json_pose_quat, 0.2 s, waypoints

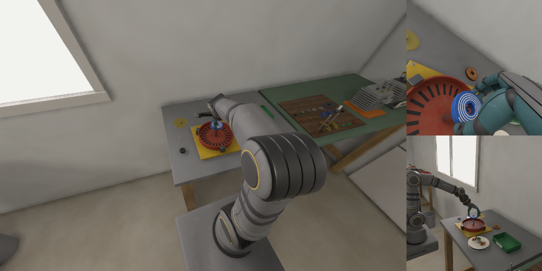R 462 -99 108, 0 0 -100, 85 -53 0, 51, tips 13 7 105, 18 71 105, 3 72 105. Base. Camera 13 132 593, 62 -23 -75, -34 -94 0
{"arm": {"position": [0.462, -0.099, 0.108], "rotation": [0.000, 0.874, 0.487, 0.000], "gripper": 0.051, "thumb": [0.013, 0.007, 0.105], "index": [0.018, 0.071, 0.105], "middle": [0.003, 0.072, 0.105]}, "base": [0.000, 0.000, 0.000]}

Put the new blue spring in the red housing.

{"arm": {"position": [0.463, -0.100, 0.093], "gripper": 0.037, "thumb": [0.015, 0.026, 0.102], "index": [0.018, 0.058, 0.104], "middle": [0.003, 0.065, 0.104]}}
